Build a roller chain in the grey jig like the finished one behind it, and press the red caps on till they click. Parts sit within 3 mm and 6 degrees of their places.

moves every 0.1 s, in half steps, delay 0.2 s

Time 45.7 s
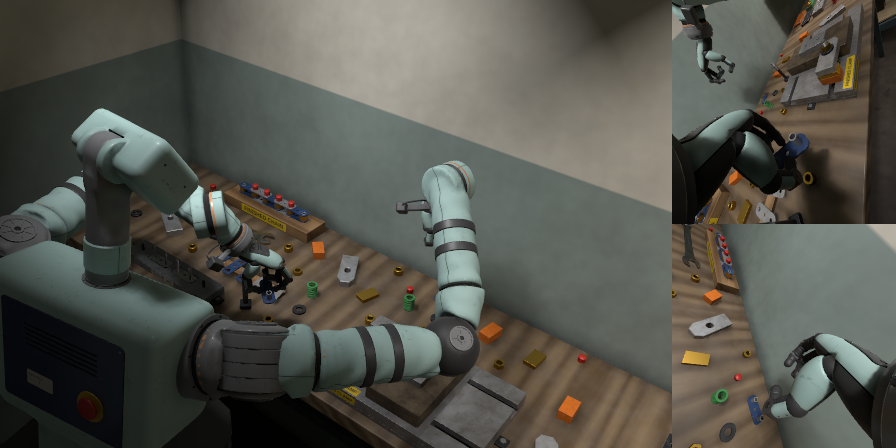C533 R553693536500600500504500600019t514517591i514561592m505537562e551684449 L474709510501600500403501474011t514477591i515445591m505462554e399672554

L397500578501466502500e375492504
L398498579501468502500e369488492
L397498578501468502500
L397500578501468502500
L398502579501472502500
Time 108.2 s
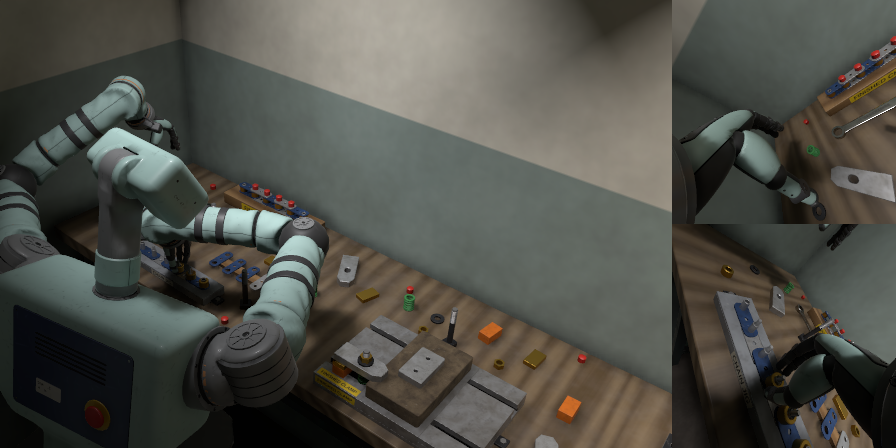C533 R424725551500600501513499599026t513520604i517559605m504558605e493679507 L408694611500600500464500407079t513505604i517413605m503413605e344684554

R529394487500488500500 L597502458500482500500t500488500i500511500m500512500
R565414473500482500500 L610502452500476500500t500488500i500512500m500512500
R599450462500478500500 L612502451500472500500t500494500i500513500m500512500e597486524
R617478458500476500500 L614504451500470500500t500495500m500507500e605482518
R622494455498476501500 L614504451500468500500t500497500m500505500e610474509
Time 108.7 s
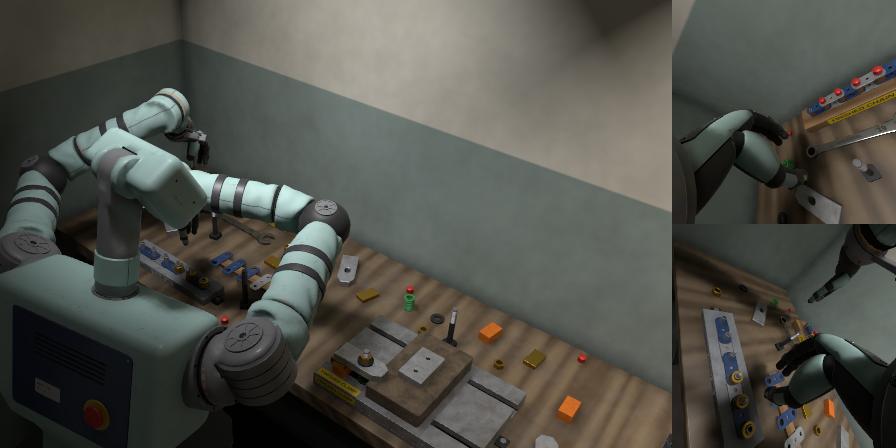C533 R437704546500600501500499600026t513520604i517559605m504558605e509668501 L434696600500600500482500402041t513486604i517433605m503432605e363681560

R622498454497474499500 L610502452501468497500t500499500i500501500m500501500e614468499
R621498452499472498500 L609502450501466497500t500494499i500503499m500502499e621466487
R623498451499472498500e599554398 L609504450500466500500t500501500i501500500m500500501e627468475
R623502453497474499500 L606512452500468500500t500497500i500503500m500502500e628480464
R624502455497476499500 L587544460501470497500t500501500i500500501m500501500
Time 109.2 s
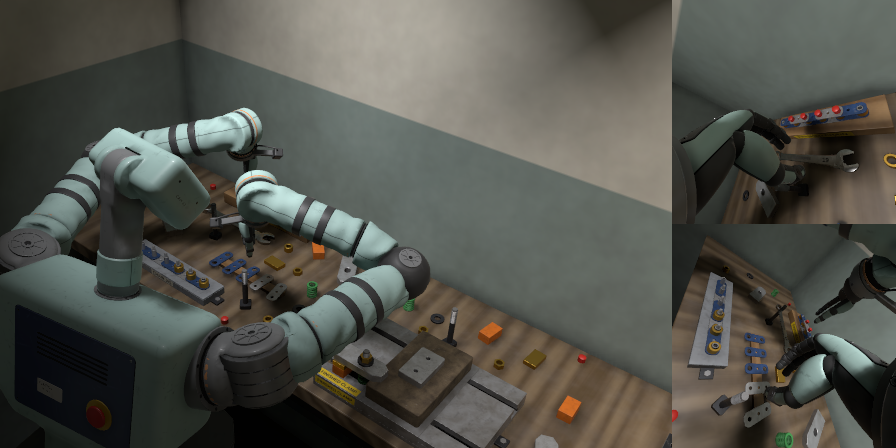C533 R471703534500600501475499597026t513520604i517559605m504558605e541680478 L465698587499600500514500401032t513482604i517439605m503437605e395671557

R621500456499476498500 L562580472501474497500t500497500i500501500
R613500458497480499500 L532596483499478498500t500501500i500499500
R603500462497484499500e526516403 L512594492502484499500
R577504472499488498500 L501574497502490499500
R551510481499494498500 L497548499499494498500
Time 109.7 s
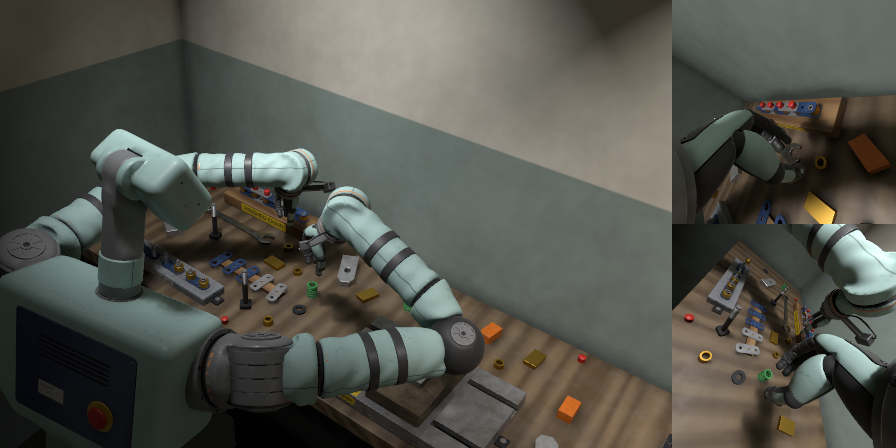C533 R504703521499600501456499590026t513520604i517559605m504558605e555686446 L481719580499600500537500407031t513482604i518439605m503438605e415678550

R524506491 L497522497
R505500496
hold
R497498499 L496496500
hold
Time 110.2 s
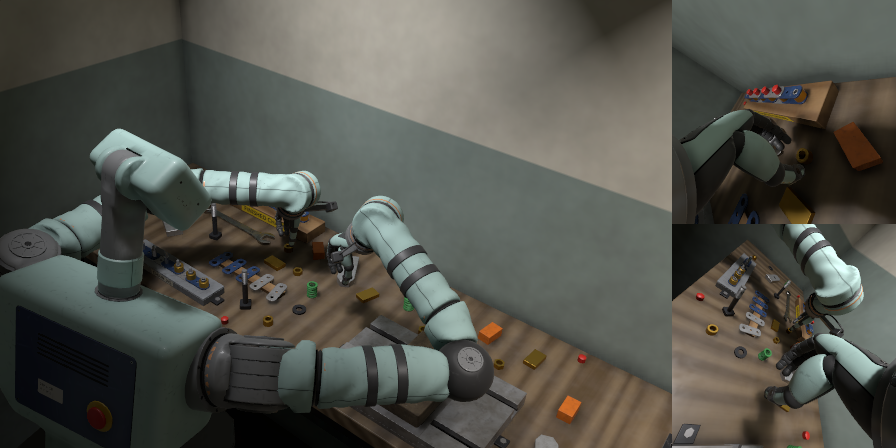C533 R511705519500600500453500588026t513520604i517559605m504558605e556687439 L481726580500600500539500408032t513483604i518439605m503438605e415682550

hold
R496498500 L495496498
R494498501 L493496499
hold
hold
hold
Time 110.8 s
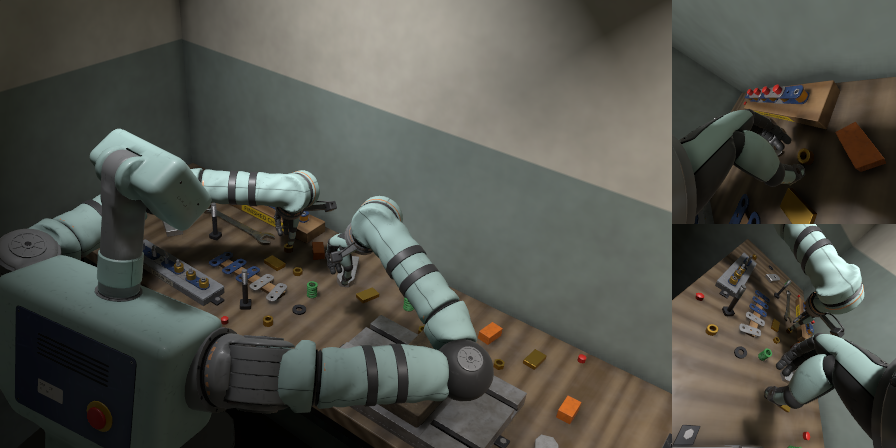C533 R510705519500600500453500588026t513520604i517559605m504558605e556687440 L481726580500600500539500408032t513483604i518439605m503438605e415682550

L501512502
L504528505t500498500i500502500m500502500
L502530504t500497500m500501500
L498526501t500493499i500504499m500502500
L497514497t499500500i501500500m500499500
Lt500497500i500502500m500501500
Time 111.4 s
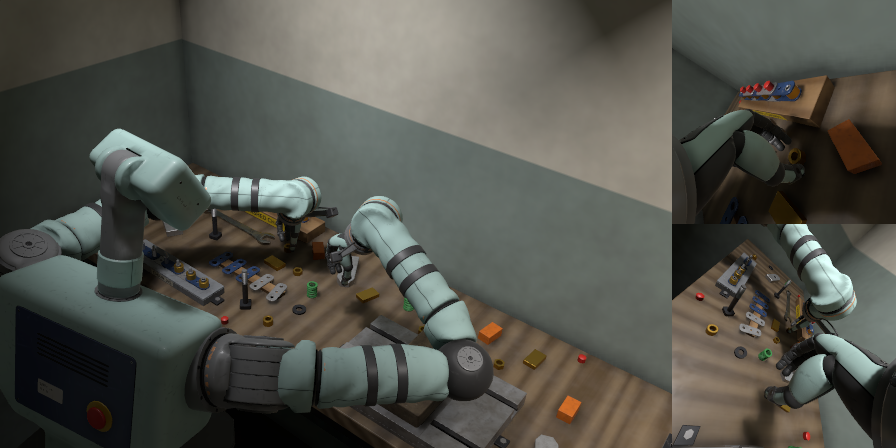C533 R510705519500600500453500588026t513520604i517559605m504558605e556687440 L482732581500600500539500408029t513481604i518440605m504439605e416686550

Lt500502501i500499501
L497496499t500498500i500501500m500501500
Lt500499500i500501500m500501500
Lt500495500i500505500m500504500
hold
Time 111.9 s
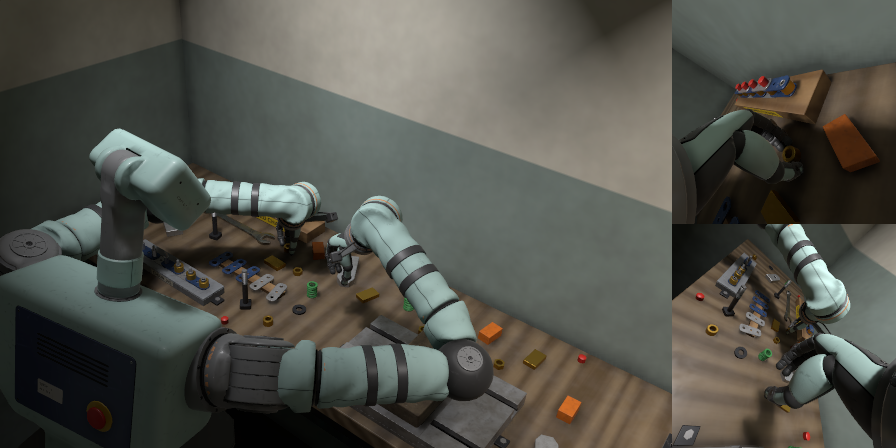C533 R510705519500600500453500588026t513520604i517559605m504558605e556687440 L482734581500600500539500408026t513479605i518441605m504440605e416687550

Lt500496500i500505500m500504500
Lt500496500i500505500m500504500
Lt500501500i500501500m500504501
Lt500501500m500504501
Lm500505500
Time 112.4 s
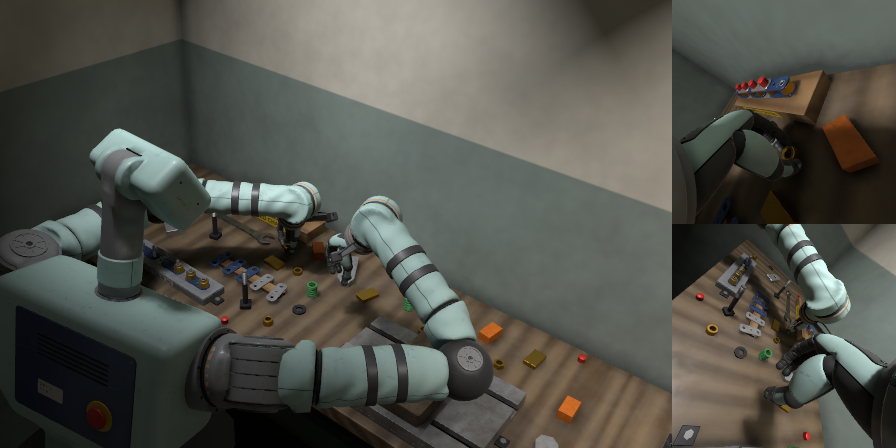C533 R510705519500600500453500588026t513520604i517559605m504558605e556687440 L482734581500600500539500408017t513475605i518446606m504445605e416686550

Lt500498499i500502499m500501499
Lt501493499i500505499m500501499
Lt501491498
Lt500493498
Lt500493498i499505499m500502499
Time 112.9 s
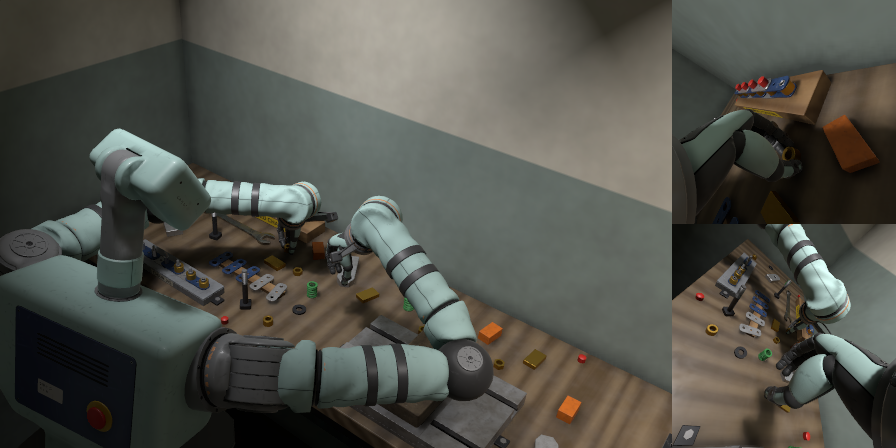C533 R510705519500600500453500588026t513520604i517559605m504558605e556687440 L482734581500600500539500408015t513476605i518447605m503448605e416687550

Lt500493498i499506498m500503499
hold
hold
L495468498500504500500
L489440496500508500500
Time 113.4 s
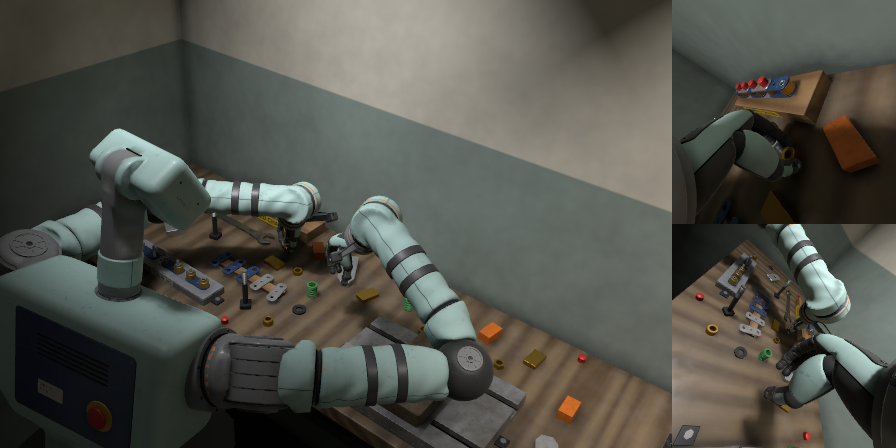C533 R510705519500600500453500588026t513520604i517559605m504558605e556687440 L482734581500600500539500408014t512475604i518448605m503448605e416687550

L466420489498520501500
L437416482495534504500
L408438476494546505500t501491498e387488542
L386468471494554505500t501490497i500506498
L378486472491560504500t501489497i500507498m500503499
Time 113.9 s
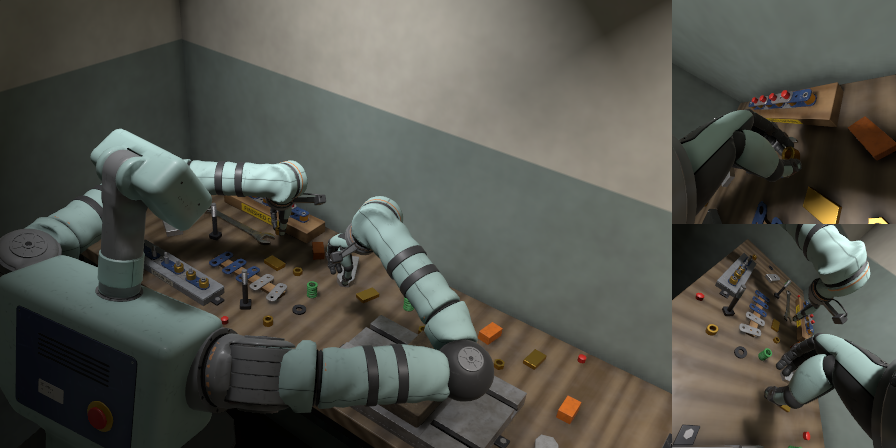C533 R510705519500600500453500588026t513520604i517559605m504558605e556688440 L472717578498600498520499402014t512475604i518448605m503448605e398678558

L379494470489562505500
L380498467489562505500e358546492
L380498467488562503500e359546474
L379500470488558503500e360536458
L379502470488554503500e362522444
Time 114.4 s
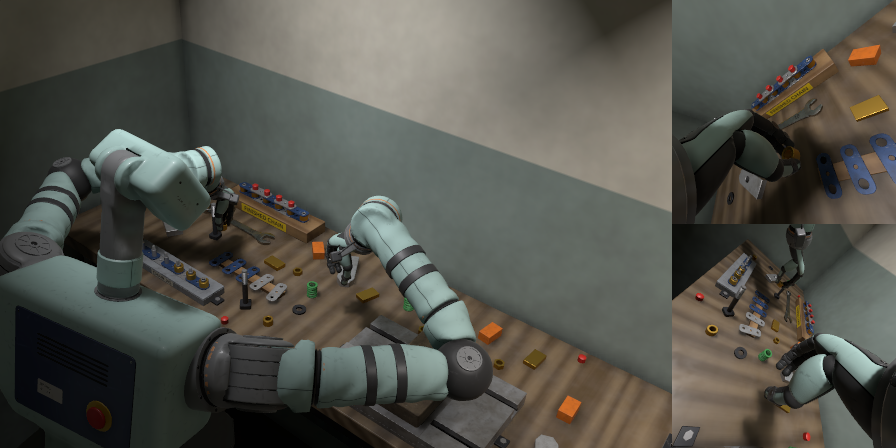C533 R510705519500600500453500588026t513520604i517559605m504558605e556688440 L442714571493600494468492405014t512474604i518448605m503448605e365685560

L387514470488544503500e376516435
L405524475490534502500
L442532484494522501500
L478534495
L495522498498502501500t502491498i499506498
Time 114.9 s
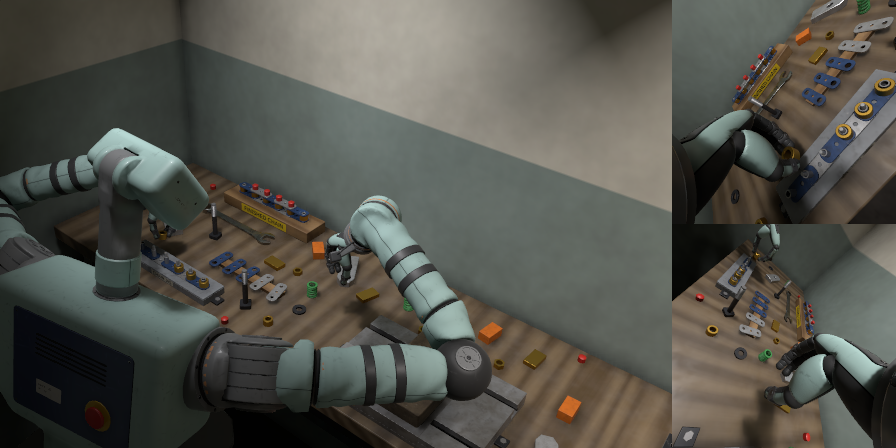C533 R510705519500600500453500588026t513520604i517559605m504558605e556688440 L412717564488599489430484431014t512474604i518448605m503448605e329691545

L499506498t501493499i499505499
hold
Lm500502499
Lt501492498i500505498
hold
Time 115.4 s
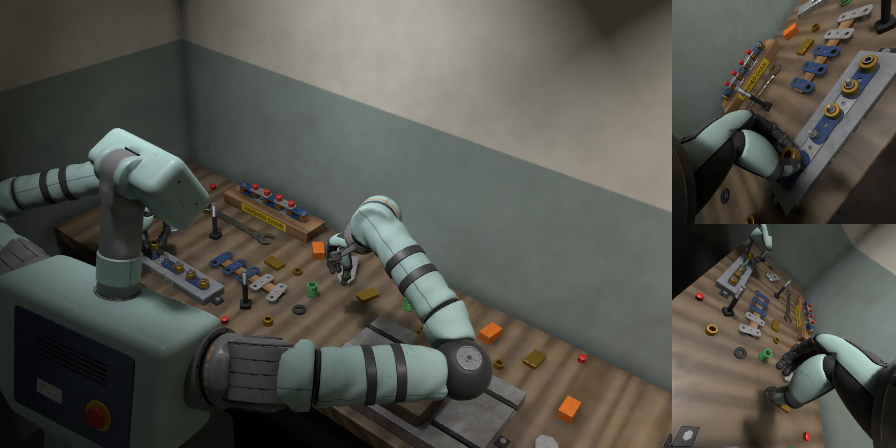C533 R510705519500600500453500588026t513520604i517559605m504558605e556688440 L409723563487599488427483434014t512475605i518448606m503448605e326694542

hold
L502498499
hold
hold
hold
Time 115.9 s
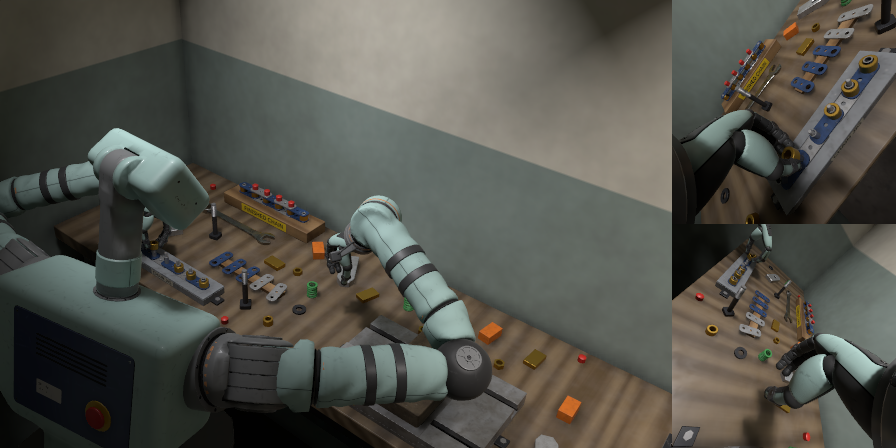C533 R510705519500600500453500588026t513520604i517559605m504558605e556688440 L409723563487598488427483434014t512475605i518448605m503448605e326694542

L499500498
L500502500
L500502500
L499502498
L498500496
L498498495
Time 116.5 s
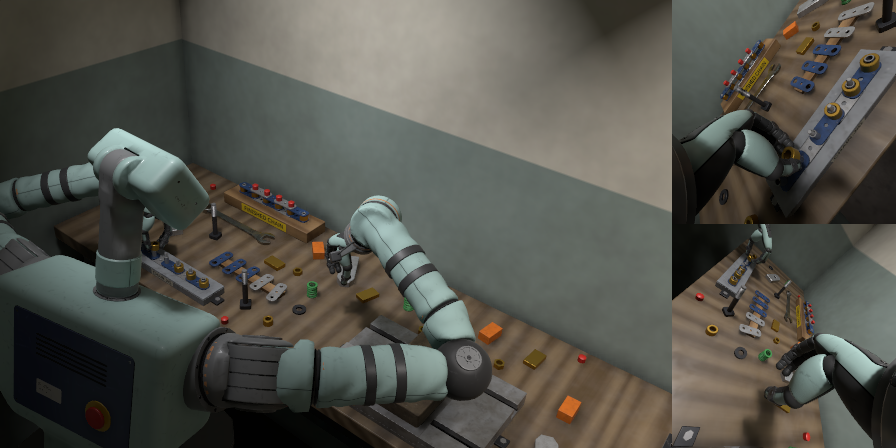C533 R510705519500600500453500588026t513520604i517559605m504558605e556688440 L409724563487598488427483434014t512475605i518448605m503448605e326695542

L496498495
hold
L497498497502500499500
L498498496504500498500
L499498498505500496500
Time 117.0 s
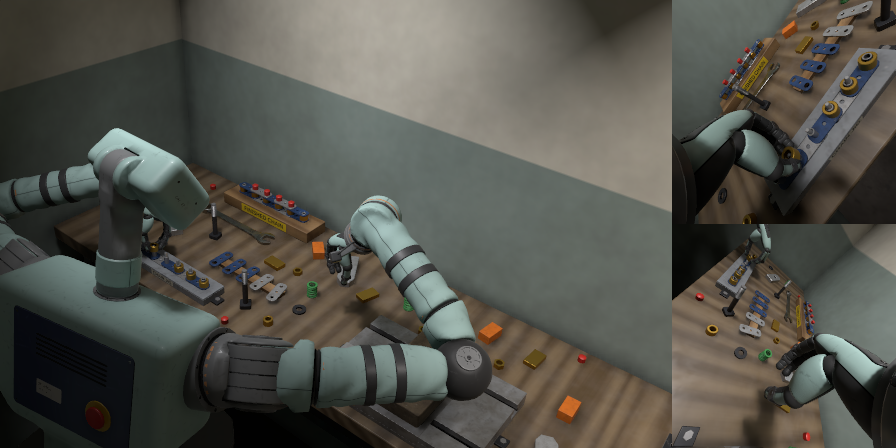C533 R510705519500600500453500588026t513520604i517559605m504558605e556688440 L409724563487598488427483434014t512475605i518448605m503448605e326694542

L499498498506500493500
L499498498
hold
hold
L498500496508500490500
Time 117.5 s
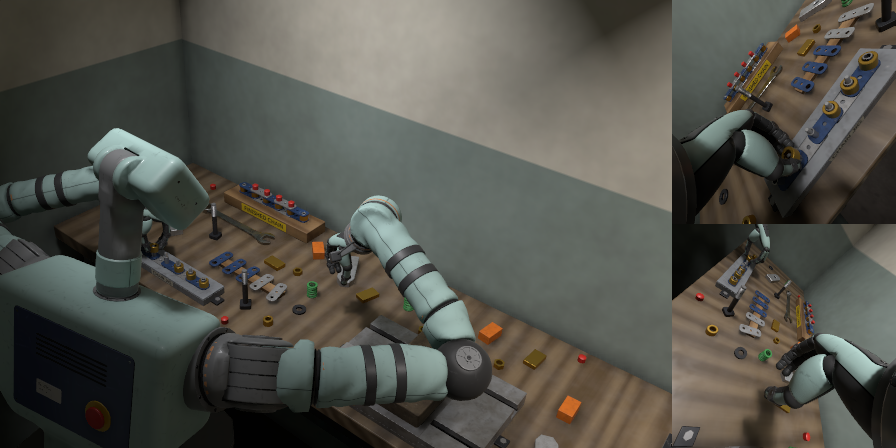C533 R510705519500600500453500588026t513520604i517559605m504558605e556688440 L409724563491599492427488433014t512475605i518448605m503448605e324696540

L495504494518500481500e477540469
L493506494514500487500
L497508497
L501508497
L501508497t501494499i499504499
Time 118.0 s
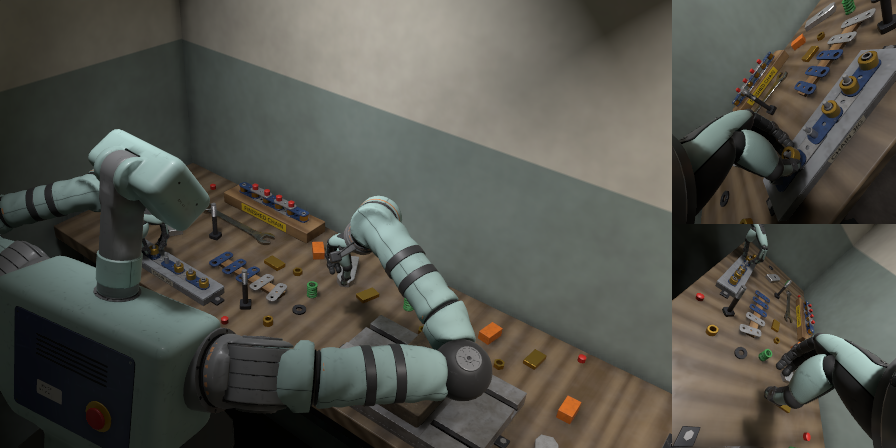C533 R510705519500600500453500588026t513520604i517559605m504558605e556688440 L408726563500600500426500433014t512475605i518448605m503448605e320701535

L499502498t500498500i500501500m500501500
Lt500501500i500499500m500499500
Lt500501500i500499500m500498500
Lt500502500i500498500m500498500
Lt500502500i500497500m500497500
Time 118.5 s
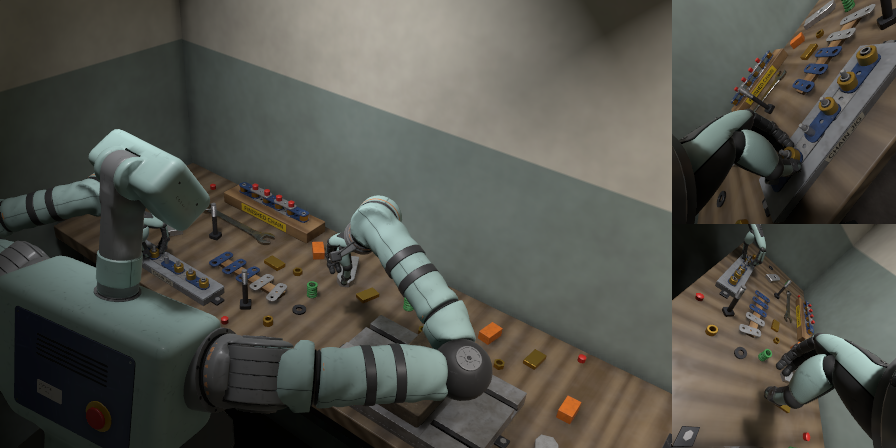C533 R510705519500600500453500588026t513520604i517559605m504558605e556688440 L408728563500600500426500433016t512476605i518447605m503447605e320703535

Lt500504500i500495500m500495500
Li500496500
hold
hold
hold
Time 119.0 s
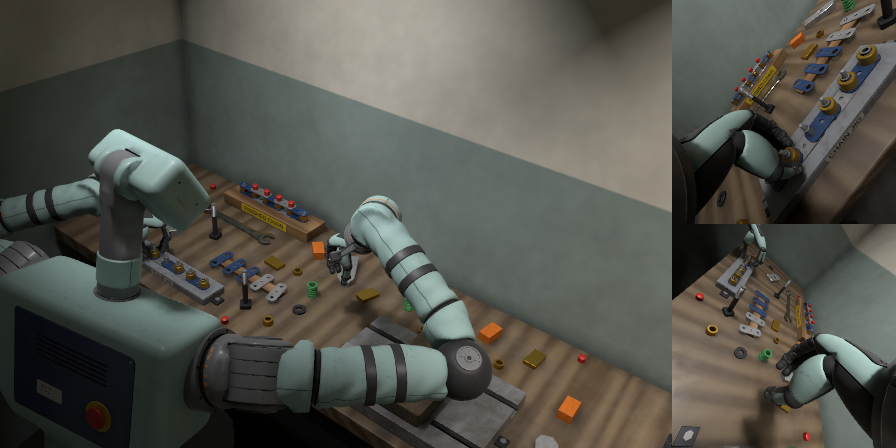C533 R510705519500600500453500588026t513520604i517559605m504558605e556688440 L408728563500600500426500433026t512480605i518442605m503441605e320703535

Lt501500500
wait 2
L499472498
L495446502500502500500t500501500i500498500m500499500
L472442521500520500500t500503500i500497500m500497500e487480491
L447452544500540500500e484510479
L434472554499552498500e489528481
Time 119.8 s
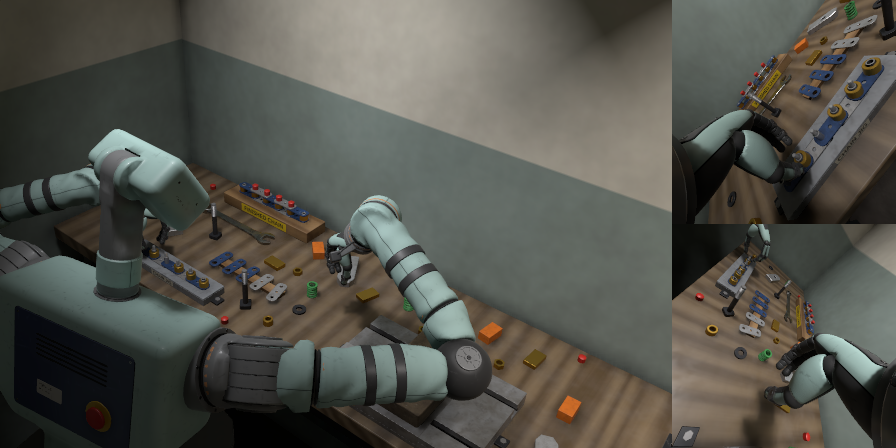C533 R510705519500600500453500588026t513520604i517559605m504558605e556688440 L407721564500600500424500435027t513481605i518441605m503441605e320698536

L433490557500558500500e502532495
L436498558501560502500e513524509
L439506554501560502500e519514518
L443522548502554499500e523514521
L450536540503546501500e524516520
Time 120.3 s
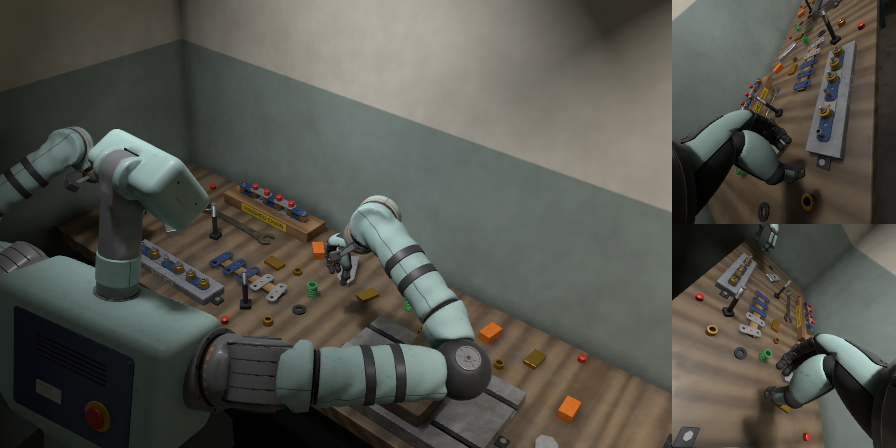C533 R510705519500600500453500588026t513520604i517559605m504558605e556688440 L388717581500600500401500487032t512483605i518438605m503438605e319704533

L470542525501530502500
L489536509501514502500
L497520499
hold
L501498497501500502500
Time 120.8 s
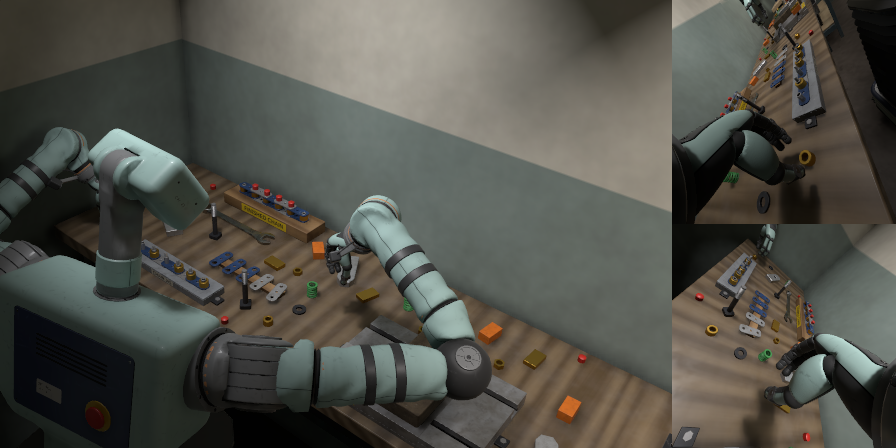C533 R510705519500600500453500588026t513520604i517559605m504558605e556688440 L381726587501600500401501512032t512483605i518438605m503438605e323708535

hold
L501500497
L501514493
L502528490t500497500i500502500m501503500
L501530493t501493499i500503500m501502500
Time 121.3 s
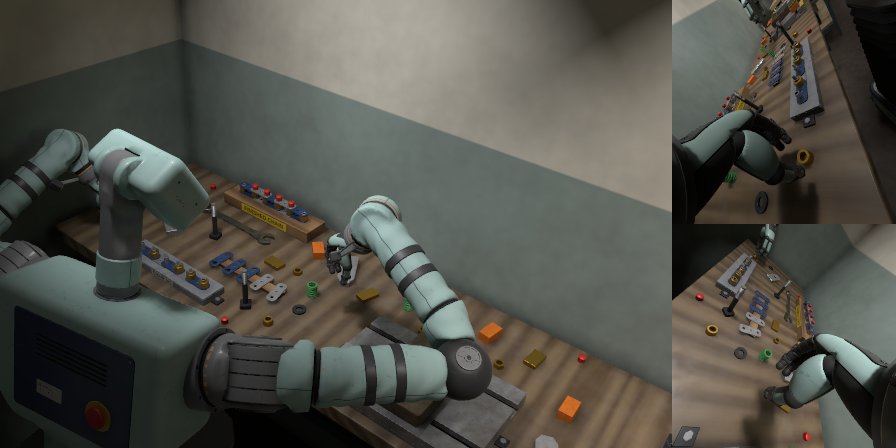C533 R510705519500600500453500588026t513520604i517559605m504558605e556688440 L381728587500600500401500512032t512483605i518438605m503438605e323709535

L501526497t500498500i500502500m500502500
L501514497m500501500
hold
Lt500501500
Lt500496500i500503500m500503500
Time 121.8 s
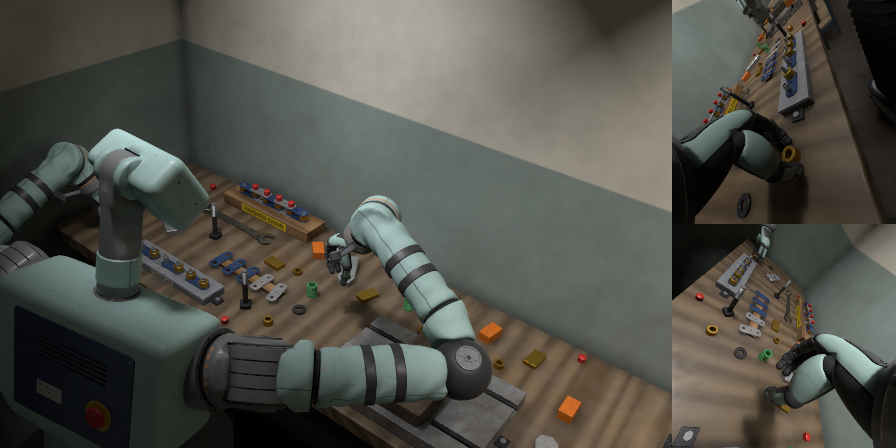C533 R510705519500600500453500588026t513520604i517559605m504558605e556688440 L382734586500600500401500512027t513481605i518441605m504441605e323713533

Lt500494500i500506500m500505500
Lt500494500m500505500
Lt500494500i500506500m500505500
Lt500494500i500506500m500505500
Lt500499500i500501500m500505500
Lt500496499i500503499m500501500
Lt501492497i499506498m500501499
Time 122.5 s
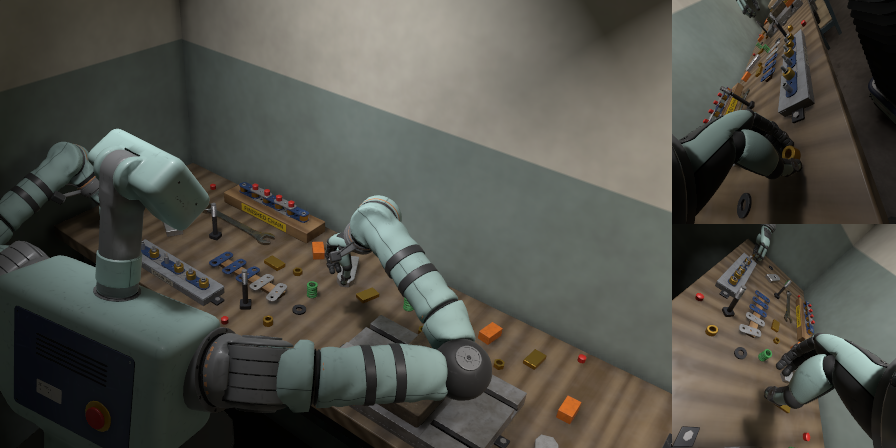C533 R510705519500600500453500588026t513520604i517559605m504558605e556688440 L382734586500600500401500512015t512475606i518447606m504448606e323713533

Lt501487496i499508497m500501498
Lt501486496i499509497m500503498
hold
hold
L501474497
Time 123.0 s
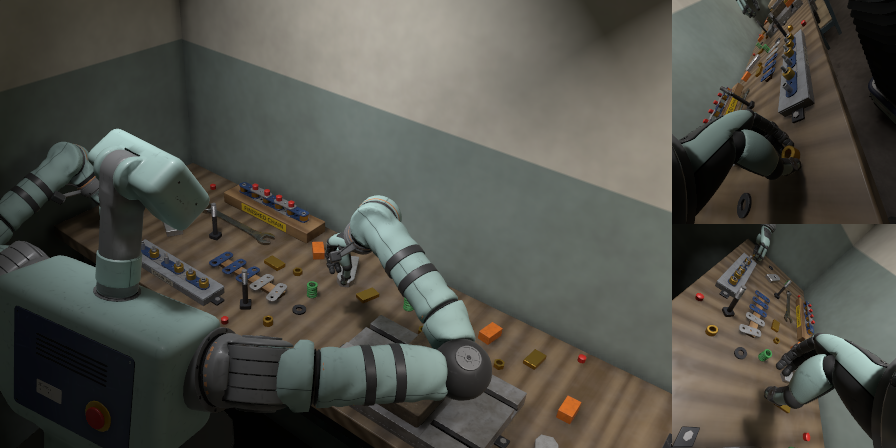C533 R510705519500600500453500588026t513520604i517559605m504558605e556688440 L382734586500600500401500512013t512474605i518447606m503448605e323713533

L502450495499498503500
L515428484499494507500e500454520
L531420471501490513500
L555442451500486515500
L573472434499484518500
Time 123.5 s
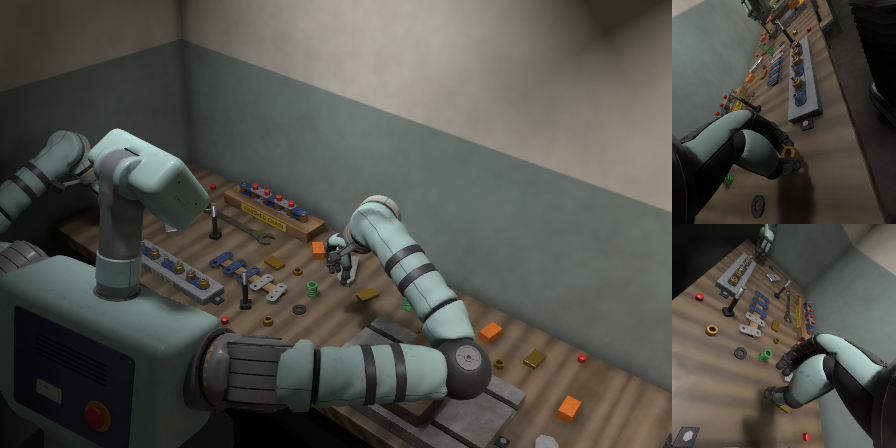C533 R510705519500600500453500588026t513520604i517559605m504558605e556688440 L384722584496600500400496509013t512473605i518447606m503448605e322703536

L571498435500486515500
L558518445500490509500e518508516
L533528467499494503500
L510528489500498500500
L501516497
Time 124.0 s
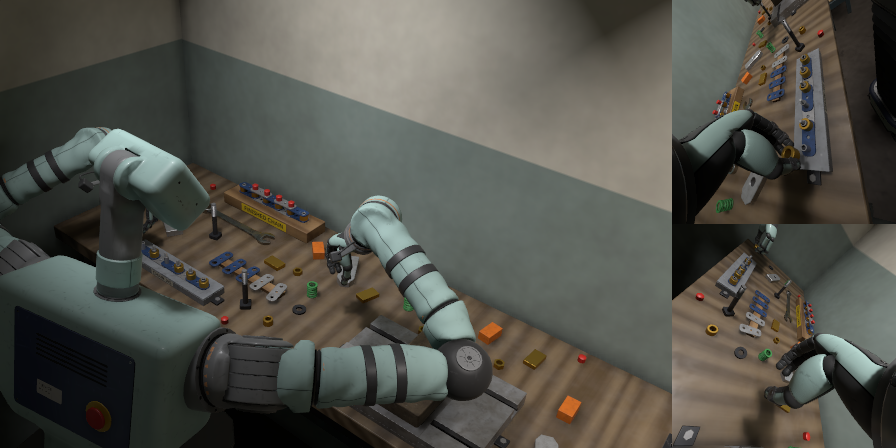C533 R510705519500600500453500588026t513520604i517559605m504558605e556688440 L399719570483598500402483497013t512473605i518447606m503448605e324698540

hold
hold
hold
L501500497
L501502497
L501502497
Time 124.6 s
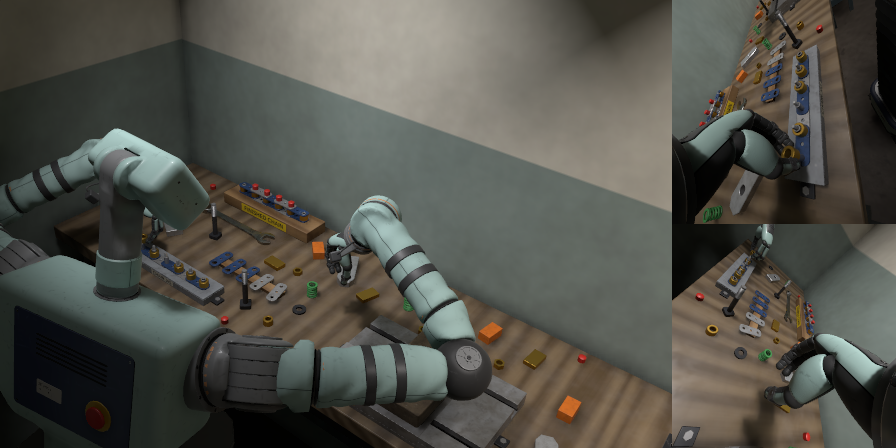C533 R510705519500600500453500588026t513520604i517559605m504558605e556688440 L401723569483598499402483496013t512473605i518447606m503448605e325701540

L499502498
L498500496
L497498497t503488496i500510497
L495498498
L495498498
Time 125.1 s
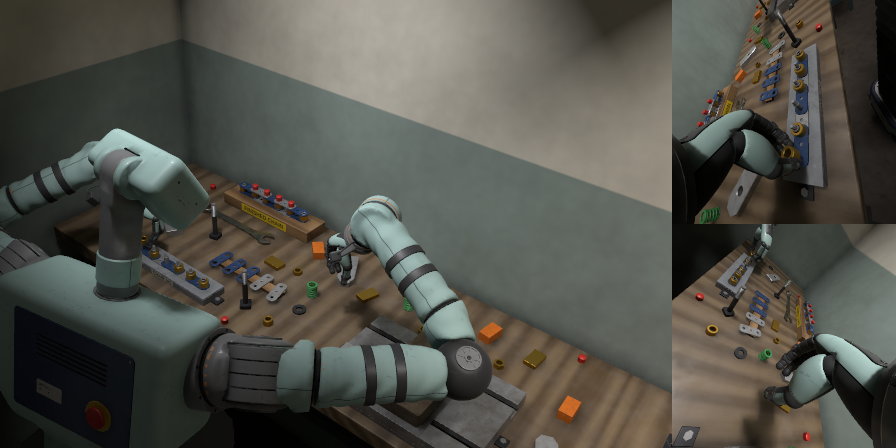C533 R510705519500600500453500588026t513520604i517559605m504558605e556688440 L401724569483598499402483496013t512473605i518447606m503448605e325701539

hold
L499498498501500497500t501490497i499508497m500502499
L499498498501500493500t501492498i499507498m500502500
L499498498500500491500
hold
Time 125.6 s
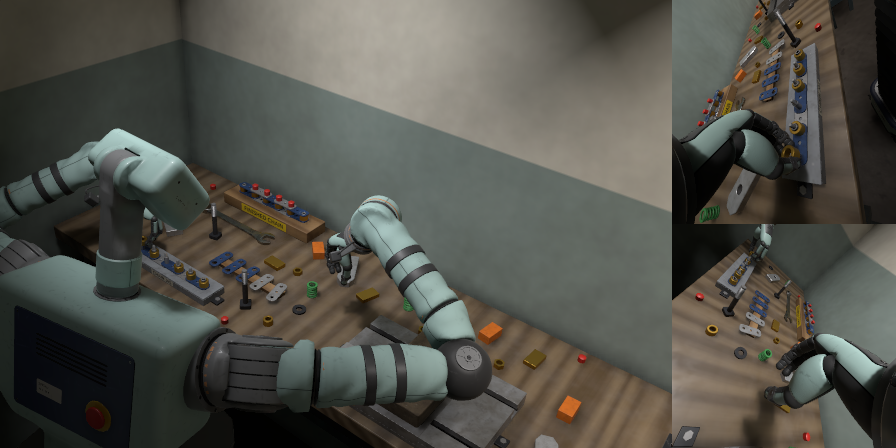C533 R510705519500600500453500588026t513520604i517559605m504558605e556688440 L400725569484599500401484496013t513473604i519447605m503448605e324702538

hold
L497500497501500487500
L494504496502500475500
L494508496501500482500
L497508499
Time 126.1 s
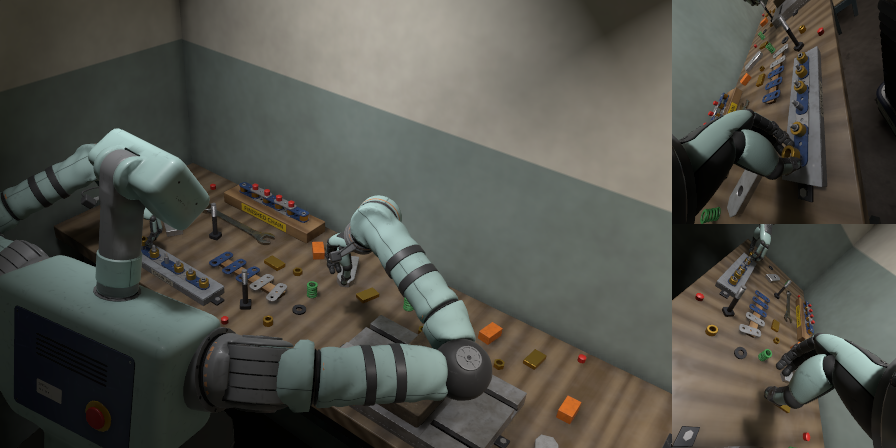C533 R510705519500600500453500588026t513520604i517559605m504558605e556688440 L400725569494600500400494496013t513473605i519447606m503448605e322708534

L500508500
L501506497t500493498i499505498
L500502496t500498500i500502500m500501500
Lt500501500i500499500m500499500
Lt500501500i500499500m500498500
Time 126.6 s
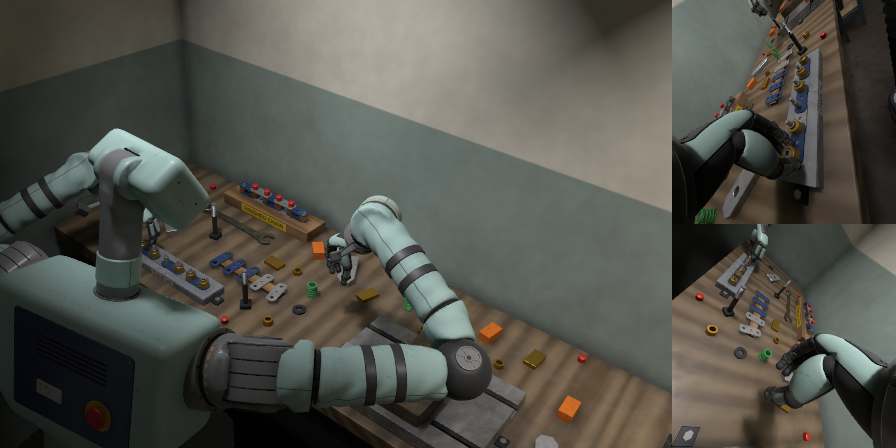C533 R510705519500600500453500588026t513520604i517559605m504558605e556688440 L400728569499600500400499496013t513474605i518447606m503448605e321711532

Lt500502500i500498500m500498500
Lt500502500i500498500m500497500
L499496498502500499500t500505500i500495500m500495500
hold
Li499497500
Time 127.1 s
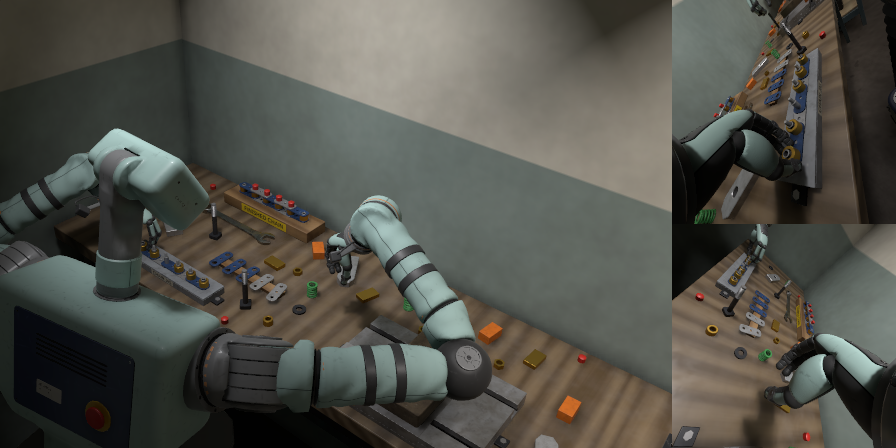C533 R510705519500600500453500588026t513520604i517559605m504558605e556688440 L400728569499600500400499496019t513476605i519444606m503445606e321711532

hold
hold
Li500501500
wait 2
L499470498
L501438497t500501500i500498500m501499500e503462521
L513412490500496500500t500503500i500497500m501497500e506442528
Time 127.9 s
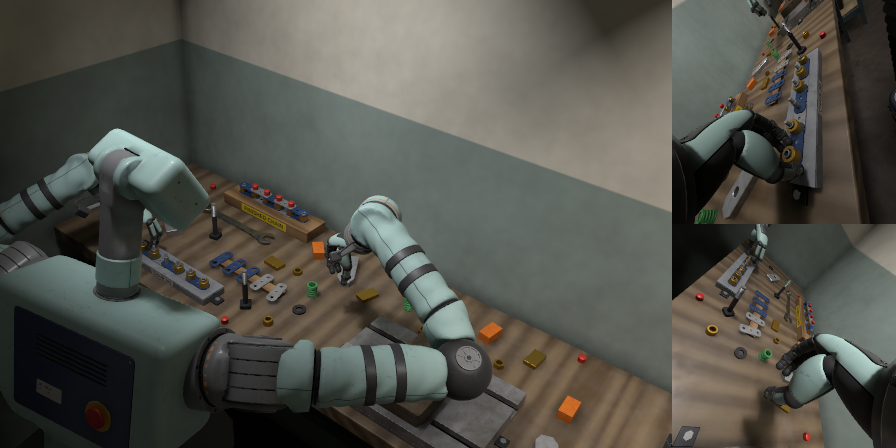C533 R510705519500600500453500588026t513520604i517559605m504558605e556688440 L400728569500600500400500496026t513480605i518442606m503441606e321711532

L529400478500494500500e513428534
L559424456500492500500e529442540
L587460436499490498500e545468546
L602484430499488498500e564482554
L606496428499486498500e582490559
